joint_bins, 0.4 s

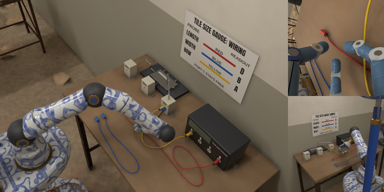R joints 21 58 -26 74 -116 -99 -144, 548 -129 64, 10 82 -56, -8 -55 -83, 29, tips 0 -22 147, 19 12 146, -20 11 147. Torso joints 497. Base. Camera 25 -820 1166, 42 53 -73, 80 -61 1

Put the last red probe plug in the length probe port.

105 121 135 152 117 140 110 52 128 128 128 128 128 128 128 128 128 128 128 128 128
